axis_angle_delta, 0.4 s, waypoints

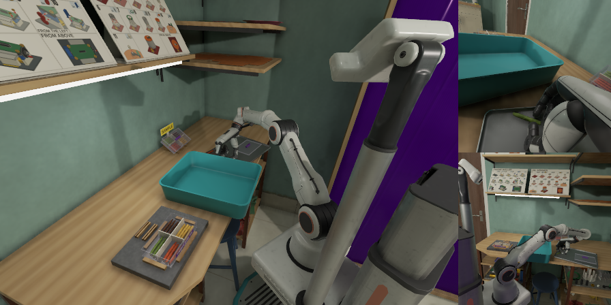R 654 -36 5, -37 12 -92, 21 98 4, 3, tips 24 49 155, 26 85 157, 9 62 105, -14 57 94, -30 55 85. Base. Camera -177 585 652, 69 -52 -49, -58 -81 4

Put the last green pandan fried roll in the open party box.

position: 0.0 0.0 -0.5; rotation: -0.42 -0.84 -0.35 0.1; gripper: 0.3; thumb: 0.0 0.1 0.0; index: 0.0 0.0 0.0; middle: 0.0 0.0 0.0; ring: 0.0 0.0 -0.1; little: 0.0 0.0 0.0
base: 0.0 0.0 0.0
